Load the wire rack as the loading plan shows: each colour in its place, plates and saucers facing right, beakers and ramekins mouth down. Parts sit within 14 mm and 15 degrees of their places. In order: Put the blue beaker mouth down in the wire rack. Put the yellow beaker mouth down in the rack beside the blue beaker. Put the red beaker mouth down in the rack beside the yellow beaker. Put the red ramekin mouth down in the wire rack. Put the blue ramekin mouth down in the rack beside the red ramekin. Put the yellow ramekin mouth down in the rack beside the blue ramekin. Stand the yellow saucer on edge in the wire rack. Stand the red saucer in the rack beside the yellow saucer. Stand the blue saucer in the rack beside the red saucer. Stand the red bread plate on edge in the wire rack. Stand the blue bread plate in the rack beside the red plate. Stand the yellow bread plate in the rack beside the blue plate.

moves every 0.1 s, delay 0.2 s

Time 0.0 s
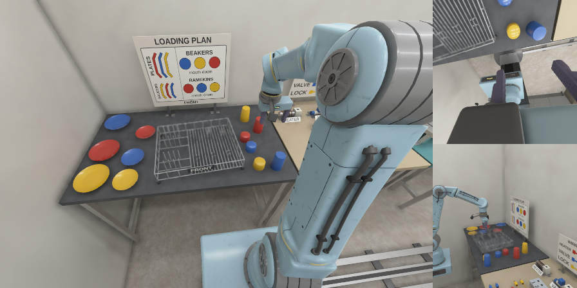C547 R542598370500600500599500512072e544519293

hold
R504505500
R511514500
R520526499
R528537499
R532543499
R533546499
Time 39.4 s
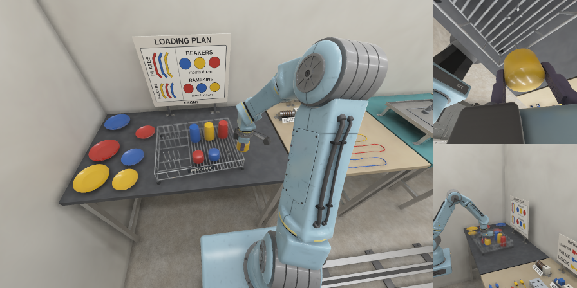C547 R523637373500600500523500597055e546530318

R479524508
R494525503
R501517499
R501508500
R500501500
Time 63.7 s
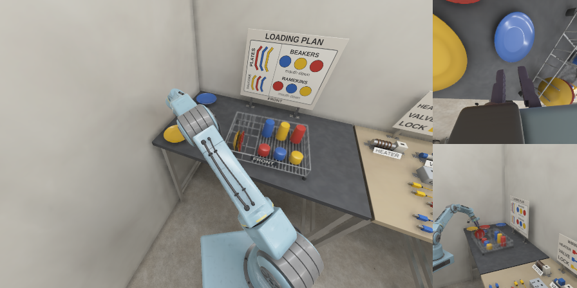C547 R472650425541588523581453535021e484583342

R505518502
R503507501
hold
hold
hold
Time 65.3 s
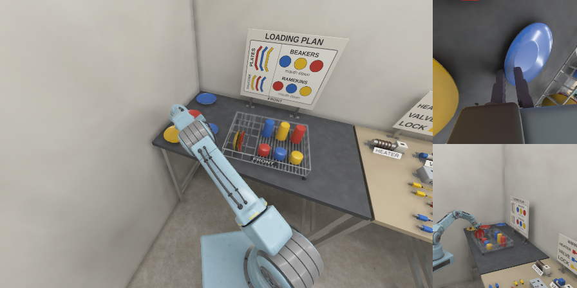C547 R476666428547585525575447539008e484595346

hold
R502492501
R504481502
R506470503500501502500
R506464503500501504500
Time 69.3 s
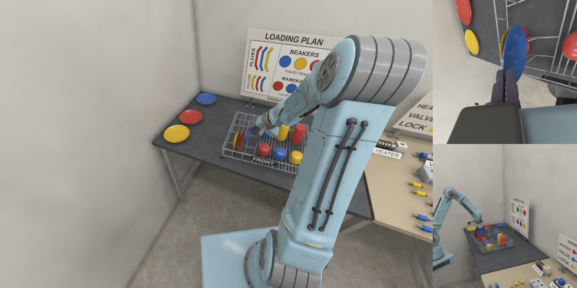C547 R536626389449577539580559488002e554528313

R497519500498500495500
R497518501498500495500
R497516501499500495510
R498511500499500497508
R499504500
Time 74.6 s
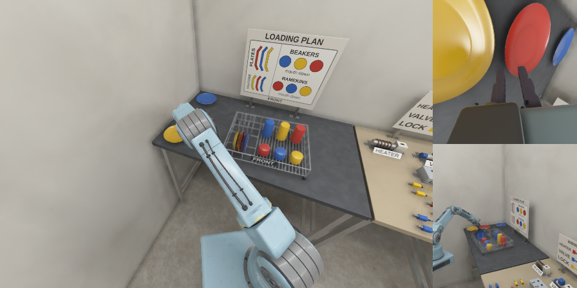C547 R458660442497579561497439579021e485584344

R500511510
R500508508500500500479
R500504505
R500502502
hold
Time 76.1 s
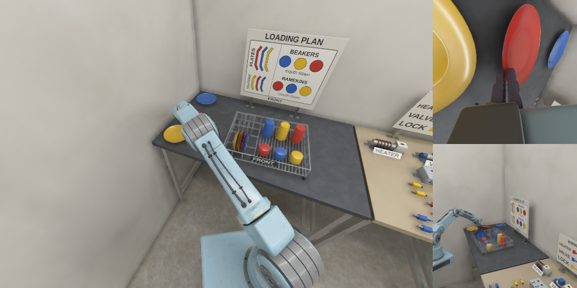C547 R457656449497577564498436577003e488586347

R499477502501510516500
R499480501502510517500
R501483502501510516500
R502485504501511517500
R503488506501510516500
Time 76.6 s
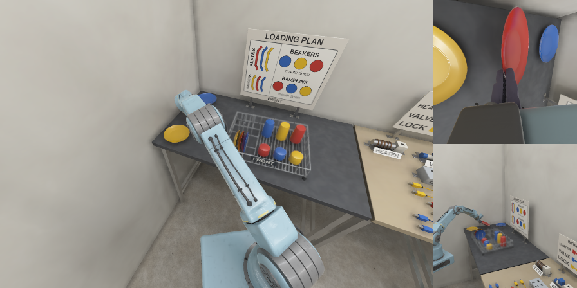C547 R457643450487576564527440576002e494578346

R506490508501510517500
R508492510501510517500
R510495511501510517500
R510496512501510516500
R512496513501511516500
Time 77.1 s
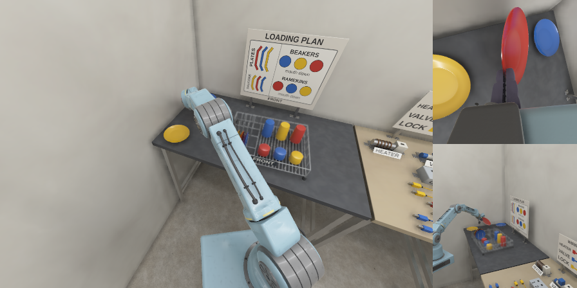C547 R460638455477570568557453567002e500575349

R511497513501510516500
R511497513501510517500
R512497514501510517500
R511496513501510516500
R511496513500510516500
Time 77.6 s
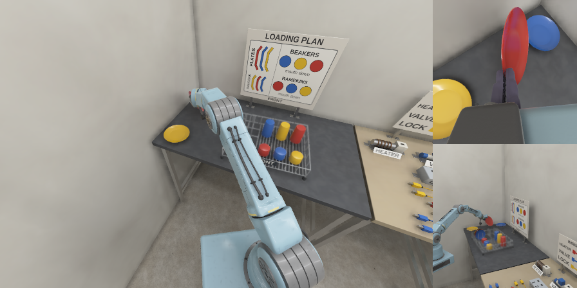C547 R466636462470561573581475554002e508577353

R511496513501510517500
R512497514501510517500
R512497513501510516500
R512496513501510516500
R512496513501510516500
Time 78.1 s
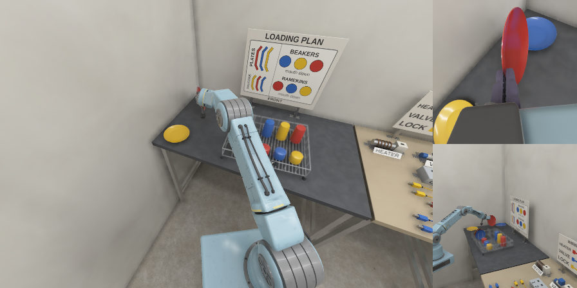C547 R472635469467551579593502537002e516580357

R512497513500510516500
R512496513501510517500
R512496513501510516500
R512497513501510516500
R511497513501510516500
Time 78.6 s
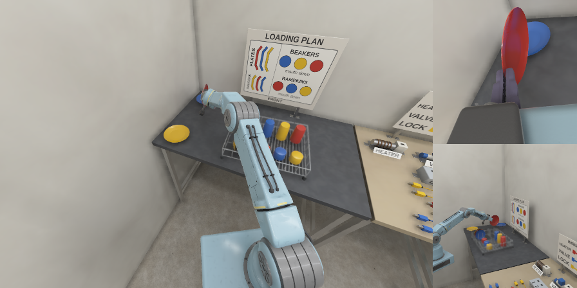C547 R479633476469541586593532519002e522586361

R513496513501510517500
R512497513501510516500
R513496513501510516500
R511497513501510516500
R511498513501510516500
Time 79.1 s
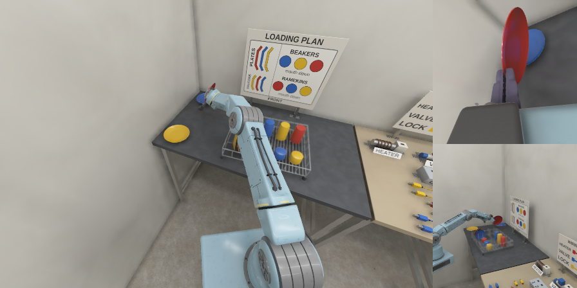C547 R485631484475532591581559502002e525593364

R509501512501510516500e498521504
R508503510501510516500e497521505
R505507508501508514500e495522504
R500511505501506510500e494521502
R499509503e496516501
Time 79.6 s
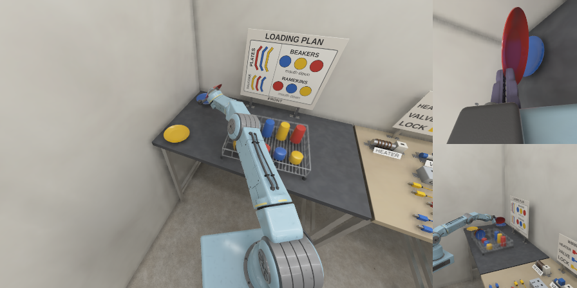C547 R491632490484525595559580489002e524603365

R500503501500501502500
R501500500
hold
hold
hold
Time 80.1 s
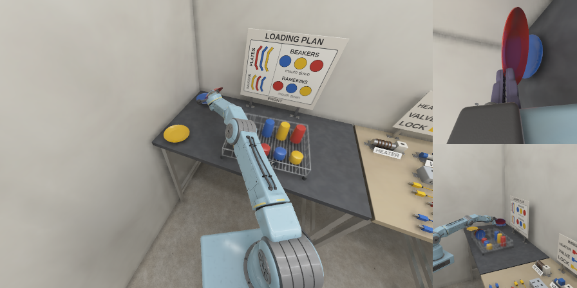C547 R491635491486524596552584487002e523606366

R500507502501500499500
R501515504
R501520504
R501519501
R501516497
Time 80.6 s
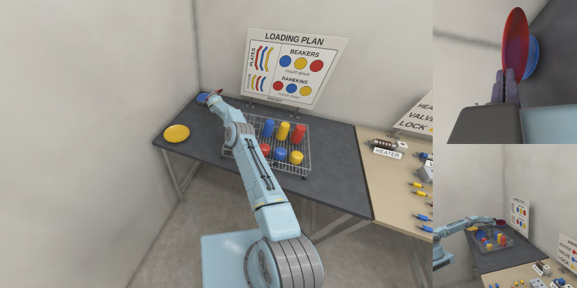C547 R491640492486524596553584487002e522613366

R501515493
R501515487497500500500
R501510481
R501504476
R502503473
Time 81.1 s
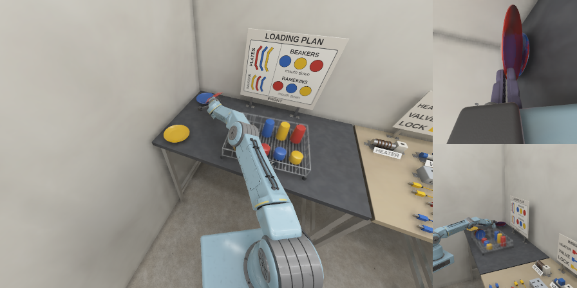C547 R492645488487522597552585488004e529609367

R502503472
R501503472
R501502472
R502503472
R502502473
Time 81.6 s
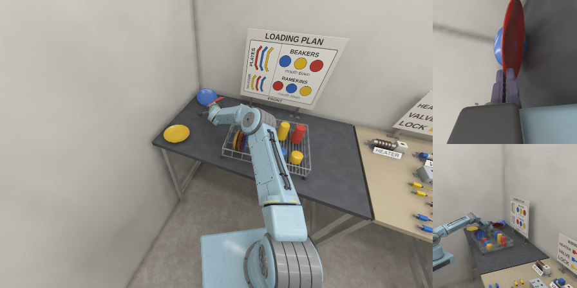C547 R492646473486523596552584488003e539594365

R502502475
R501502479
R501503487
R500503494
hold
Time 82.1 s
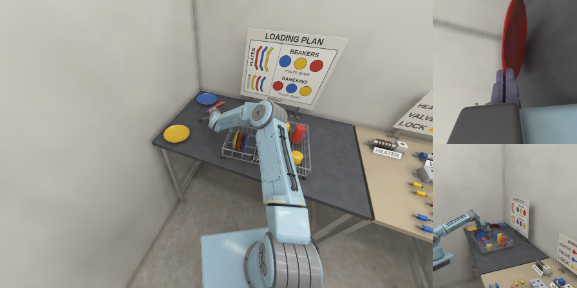C547 R493646462486522596552584488002e544587364

hold
R500494500
R499485502
R498474508500500499500
R497471516501500497500
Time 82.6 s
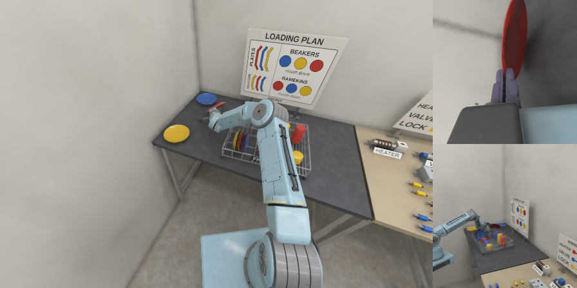C547 R493643462486524596553584486002e544584362

R494482529501499495500
R492494538502498493500
R492501539502498493500
R493501534501499494500
R494500530501500494500
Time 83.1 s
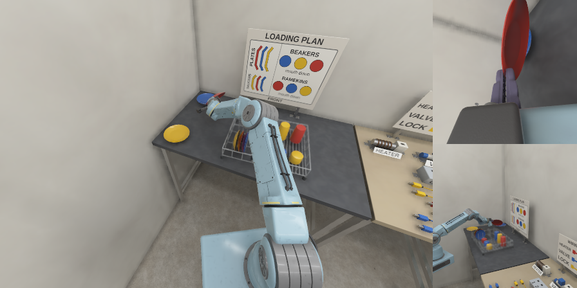C547 R490636477486524596560579489002e533589364

R495502523501500496500
R498503518501500497500
R498503515501499497500
R495501509
R496500503e497513502
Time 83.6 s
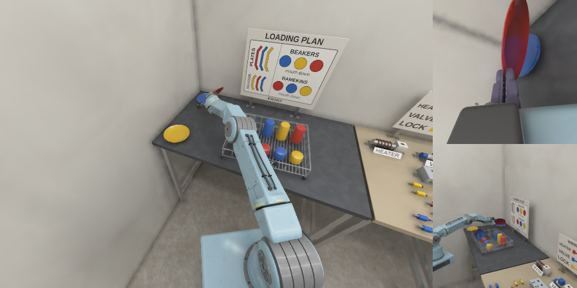C547 R488637489487525596566574490002e520607365

R500499501
R502501501501500500500
hold
hold
R500507502
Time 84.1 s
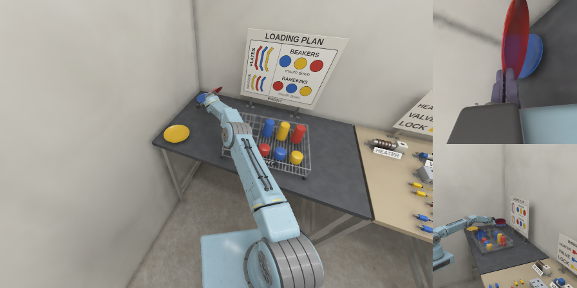C547 R487638490486524596566574491002e519610365

R500516503
R499520502
R500518499
R502512494500501499500
R502508489e509472502
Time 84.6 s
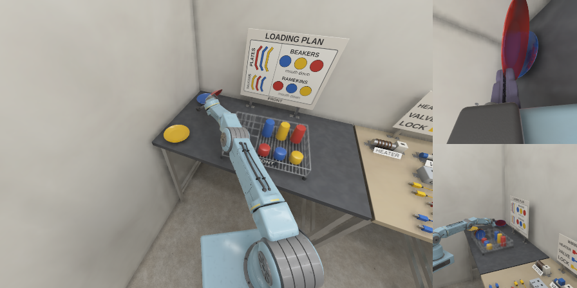C547 R487644491486523596566574492002e518617365

R501505486498500500500e510465500
R501503483
R502503480
R502503475
R502503473
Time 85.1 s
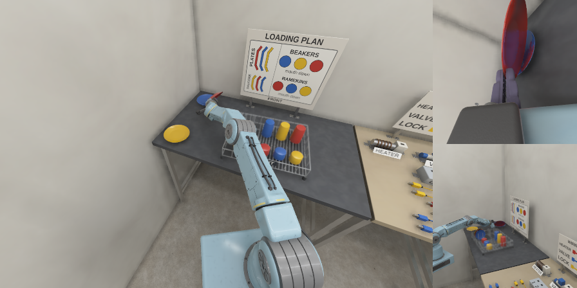C547 R487646484487522597566575492002e524603365

R501504473
R501504472
R502503473
R502503475
R502503477
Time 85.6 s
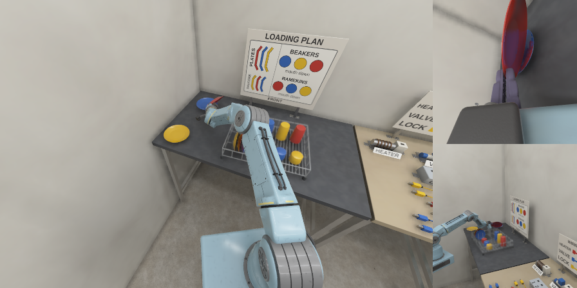C547 R488646471487522597566575492002e530591364

R501503486
R501503494
R500503498
hold
hold
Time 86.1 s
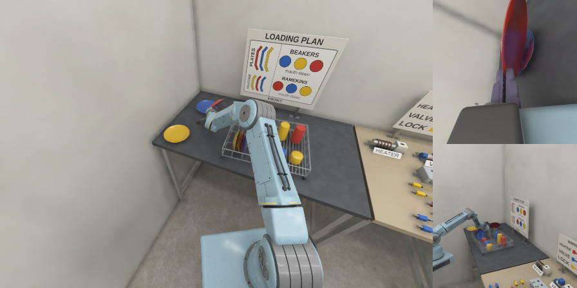C547 R489646464487522597566574492002e534585362

hold
R500493500
R501482501497499499500
R505469498495496498500
R512463492493493498500
R521466482491491497500
R528470475488489496500
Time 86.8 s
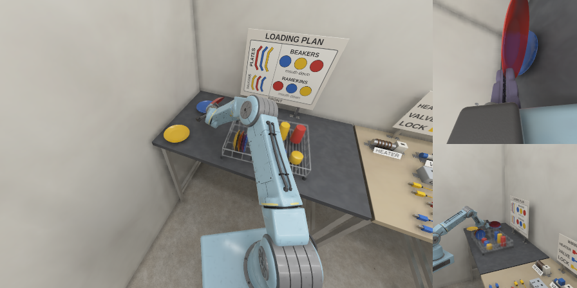C547 R490637463483529594568573490002e536573358

R532472471487488496500
R534473470487488496500
R534474469487487496500
R534473469487487495500
R533475470488488496500
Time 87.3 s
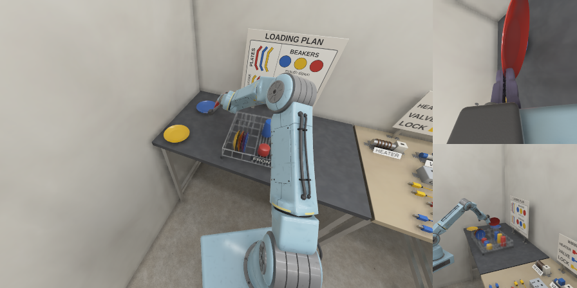C547 R506622448468551580575565489002e555552343

R533474469488488496500
R535473468487487496500
R534474469487487496500
R533476470487488496500
R531479472488488496500
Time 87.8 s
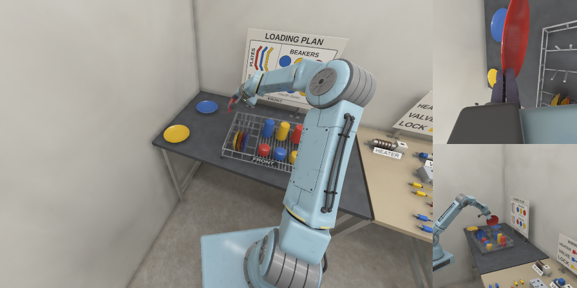C547 R524608432457571556582556492002e568542329

R521493481491490497500
R512506490493493498500
R505509496
R501504499
hold
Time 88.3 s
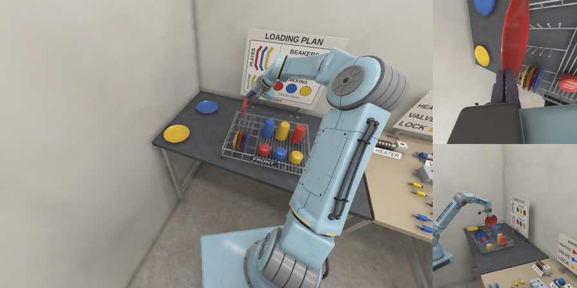C547 R535604421454582534586550497002e573541326

R500500500500500500500
hold
hold
R501507500504501501500
R502516500507502501500
R503523499507502500500
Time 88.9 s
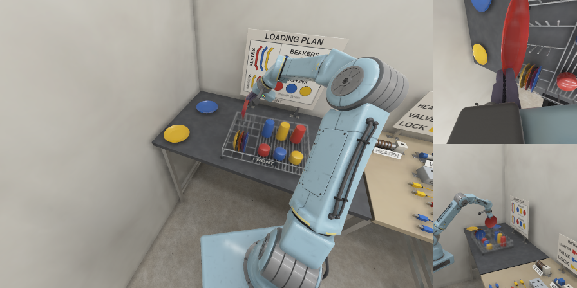C547 R535605421454582534586550497002e573541326

R502526499505502500500
R501528499
R501528500500500499500
R499527500499500497500
R496525500499500495500
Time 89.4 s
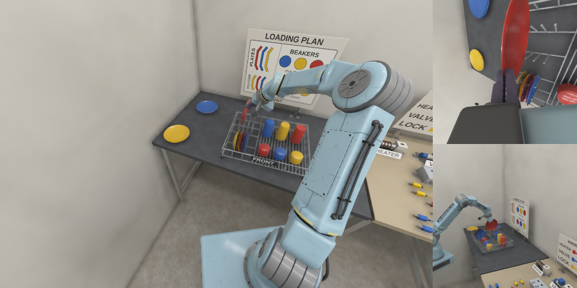C547 R536618420454578542586551499002e577544328

R495522501499500494500
R495520502498500494510
R496513501498500496508
hold
R500500500500500499500
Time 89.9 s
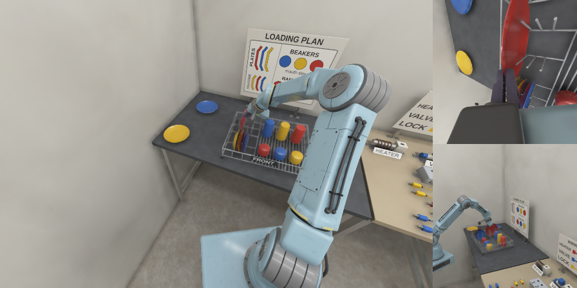C547 R534631421462583540590543498010e572546333

R500500500
hold
hold
hold
hold
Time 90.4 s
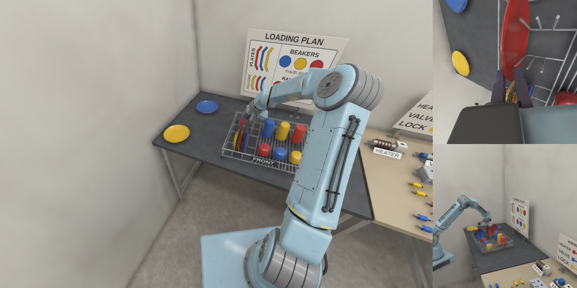C547 R534631421463584540591542498014e571546333

R503491496500500500507
R505481493501499499500
R505472494503495495500
R502470499505491491500
R497473504507489488500
R492482508507488488500
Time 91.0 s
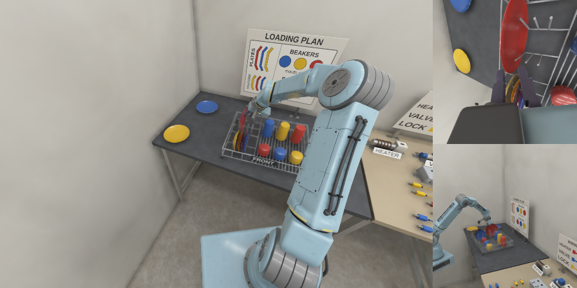C547 R536622419465584541593537503021e569540327

R485493513507488487500
R482502516507488487500
R478506519508488487500
R477508521508488488500
R476510521508489488500
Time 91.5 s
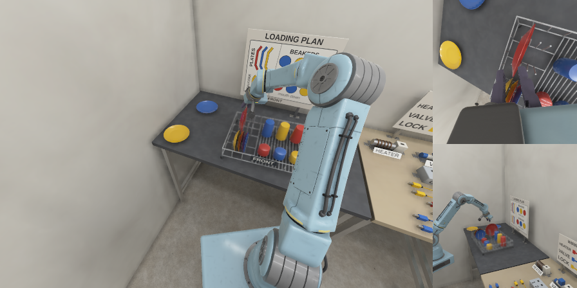C547 R529617425475585546595512528021e559540331

R476510521508489488500
R475510521508488487500
R477510521507489487500
R476510522508489487500
R476510521508489488500
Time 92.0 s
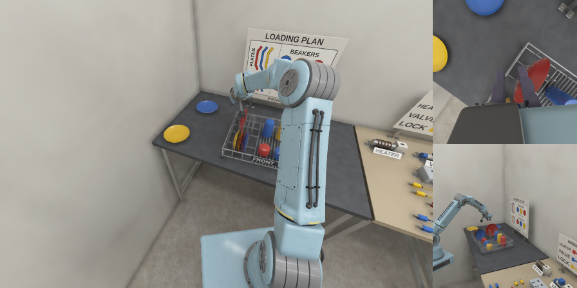C547 R516622437484583554586485548021e546547340

R476509520507489488500
R476509521507489488500
R475510522508488488500
R475510522508488487500
R476510521508488487500
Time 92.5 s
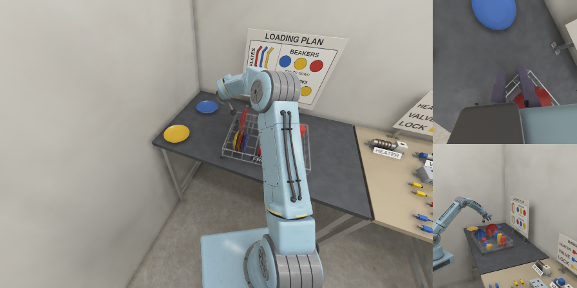C547 R503627448490578562568460561021e532556347

R476510520508488488500
R479513519508488488500
R481515516507489488500
R484519513508489487500
R488522510508488488500
